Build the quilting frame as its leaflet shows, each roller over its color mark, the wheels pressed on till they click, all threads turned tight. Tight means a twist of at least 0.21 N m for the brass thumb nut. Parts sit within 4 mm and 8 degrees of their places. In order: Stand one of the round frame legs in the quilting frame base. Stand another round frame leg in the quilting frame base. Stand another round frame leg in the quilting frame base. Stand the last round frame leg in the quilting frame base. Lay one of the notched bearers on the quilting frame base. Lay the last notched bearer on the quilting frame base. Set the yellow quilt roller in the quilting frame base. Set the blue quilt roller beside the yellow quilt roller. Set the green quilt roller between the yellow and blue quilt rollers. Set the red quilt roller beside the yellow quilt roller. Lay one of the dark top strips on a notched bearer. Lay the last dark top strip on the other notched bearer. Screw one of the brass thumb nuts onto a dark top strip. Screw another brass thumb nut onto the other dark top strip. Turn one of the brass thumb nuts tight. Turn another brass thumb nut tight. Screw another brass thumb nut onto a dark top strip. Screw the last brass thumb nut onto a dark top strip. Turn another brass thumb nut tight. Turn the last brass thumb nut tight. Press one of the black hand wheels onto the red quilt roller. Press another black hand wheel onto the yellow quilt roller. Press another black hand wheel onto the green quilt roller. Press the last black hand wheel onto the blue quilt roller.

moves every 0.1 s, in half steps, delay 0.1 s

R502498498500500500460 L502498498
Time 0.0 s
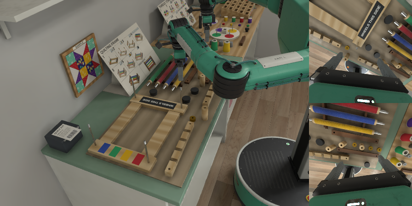C538 R560662602500600501510499599110e625619666 L514661509500600500509500600110e549617423

R499502492500500500460
R495510482500502500460
R485526465500504500476
R474544446500506500500
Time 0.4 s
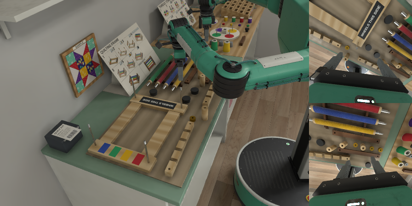C538 R559663599500600501511499599053e623619666 L515661509500600500509500600110e549617423

R467560430500506500500
R464570425500506500500
R466574428500506502500
R473572440500506502500
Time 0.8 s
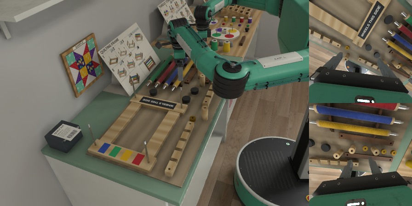C538 R551678585501600501516499599050e609624659 L514661509500600500509500600110e549617423

R483560457500506502500
R494542478e479514484
R499522492500502500500
R502506498
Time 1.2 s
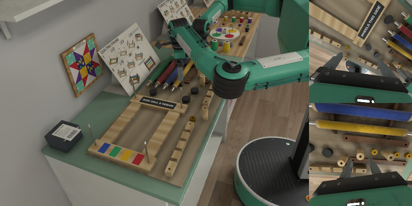C538 R548690577500600501519499598050e601630653 L514661509500600500509500600110e549617423

hold
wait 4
R504496498
hold
hold
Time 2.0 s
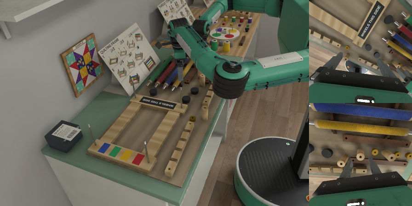C538 R548690577501600501519499598050e601630653 L514661509500600500509500600110e549617423

R502500498 L506498498
R500512498 L520498498
R500526500 L538498501
R500538500500500502500 L570498503
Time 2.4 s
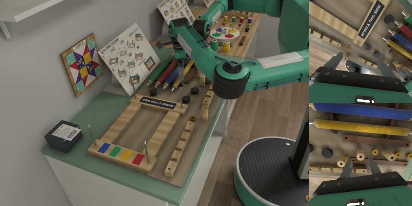C538 R548691577501600501520499598050e601631653 L516661509500600500509500600110e549617422

R502546500 L603500506
R502540500 L621500507e503500488
R502528500500500500460 L629498506
R502512498500500500460 L631498506
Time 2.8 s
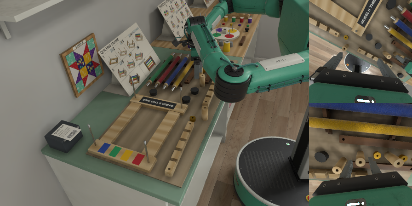C538 R548700577500600501520499598050e601635653 L536661511499600500509500600110e550618420

R502500498500500500460 L633500508
R502484498500500500472 L631498508
R500464496 L633498508
R497434488 L627500508
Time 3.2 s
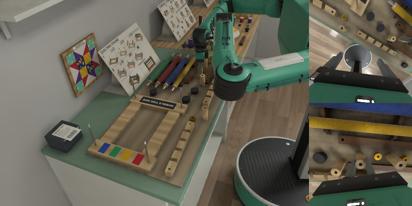C538 R548701577500600501520499598028e601635653 L564661513499600500509500600110e549618422

R490410475 L615500507500498500500
R478406450 L585498504e493486541
R466414424 L554498502e496490528
R457432405 L524500498
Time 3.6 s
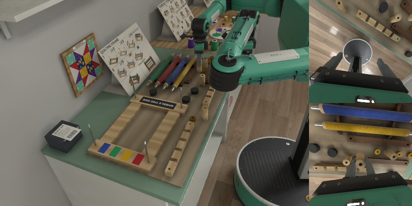C538 R545684572500600500519500598028e595629649 L587661515499600500508500600110e547616433

R452446395
R452456393
R452464393e429480407
R452466391e434474403 L504498500
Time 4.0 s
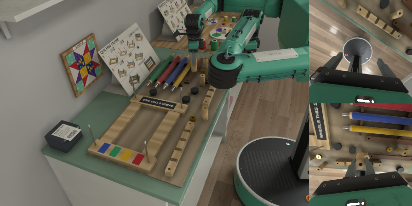C538 R535672550500600501520499598028e578625632 L590661515499600500508500600110e546615435

R451466389e440478394
R452466391
R450468392
R454472399
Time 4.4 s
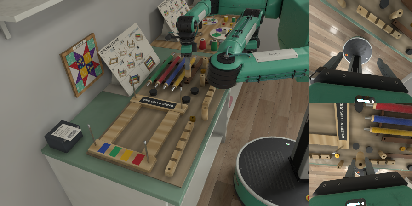C538 R524665526500600501520499598028e565619609 L590661515499600500508500600110e547615435

R459476409
R471486434
R483494463
R493498486
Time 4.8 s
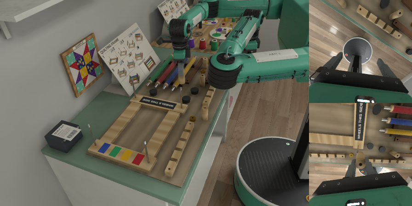C538 R515660507500600502520498598028e559616588 L590661515500600500508500600110e546615435

hold
R502500502
hold
hold
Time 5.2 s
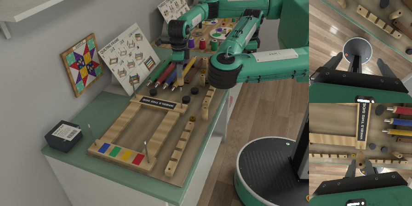C538 R514660505500600501520499598028e559616585 L590661515500600500508500600110e547615435

hold
R502498502 L504498502
R502498504
hold
hold
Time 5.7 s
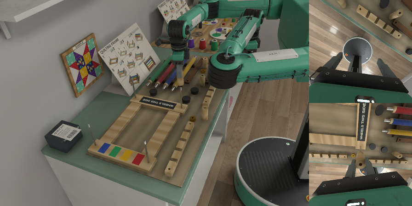C538 R514660505500600501520499598028e559616585 L590661515500600500508500600110e546615435

R502498500
hold
R502504500
R502516502
R502524504
R502522502 L502498500
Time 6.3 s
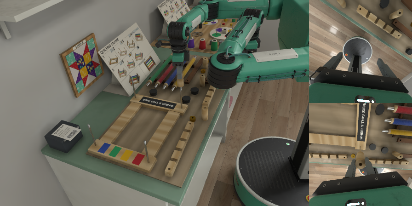C538 R514663505500600501520499598028e559617586 L590661515500600500508500600110e546615435

R502520500
R502520500
R502520502
R502520502
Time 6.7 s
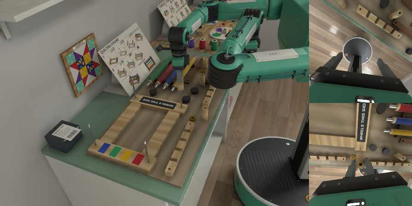C538 R514668505500600501520499598028e559619586 L590661515500600500508500600110e546615435

R502514500
hold
hold
hold
R502520500
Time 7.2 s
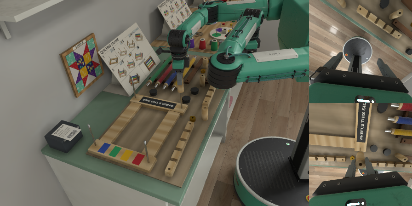C538 R514670505500600501520499598028e559621586 L590661515500600500508500600110e546615435

R502544500
R502568502
R502582502
R502584502
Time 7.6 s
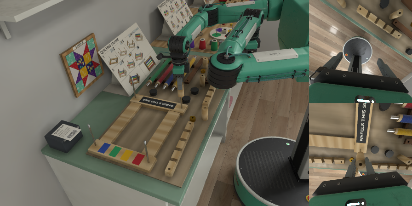C538 R514679505500600501520499598028e559626586 L590661515500600500508500600110e546615435

R502572502
R502554502
R502534502
R502514502
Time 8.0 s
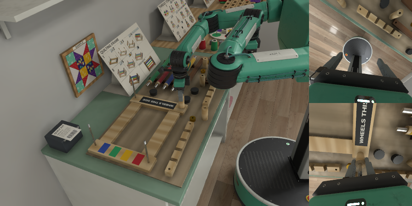C538 R514695505500600501520499598028e560634586 L590661515500600500508500600110e547615435

hold
hold
hold
R502502502500500500522
